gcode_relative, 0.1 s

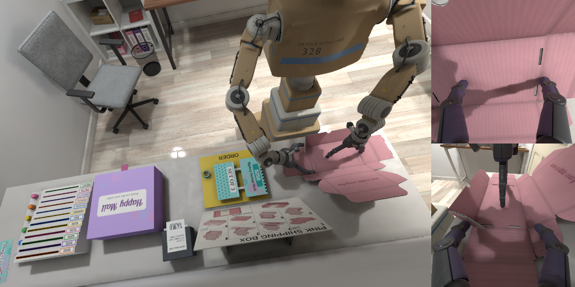R 473 -135 844, -1 88 -47, 100 2 1, 118, tips 0 -68 145, 0 66 147. L 471 43 816, 7 0 -100, 3 100 0, 126, tips 0 74 146, 0 -74 147. Base. Camera 789 -487 1767, -45 -5 -89, 13 98 -12

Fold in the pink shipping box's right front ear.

T1 G91 G1 X-0.4 Y11.0 Z0.4 A0.0 B0.0 C0.0 S116.8
T2 G91 G1 X0.0 Y0.0 Z0.0 A0.0 B0.0 C0.0 S116.2
T2 M100 (thumb) 0.0 1.1 -0.2
